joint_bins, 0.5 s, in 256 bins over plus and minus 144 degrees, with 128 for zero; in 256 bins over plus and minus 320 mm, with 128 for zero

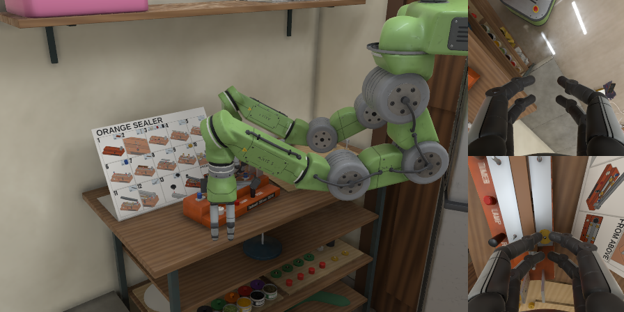R joints -15 29 18 70 113 156 151, 582 -64 89, 1 0 -100, 92 -40 1, 8, tips 18 -12 145, 18 12 146, -18 9 145, -18 -10 145. L joints 25 -27 90 54 105 165 15, 422 360 144, 0 0 -100, -43 90 0, 35, tips 18 25 147, 18 -25 147, -18 -25 147, -18 25 147. Torso joints 689. Base. Camera 31 1192 716, 37 -85 -38, -92 -39 -1

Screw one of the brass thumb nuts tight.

128 127 135 120 132 124 85 29 128 127 128 128 131 129 128 130 128 128 126 128 128 128 128 128 128 128 128 71 128 128 128 128 128 128 128 128 128 128 128 128 128 128 128 128
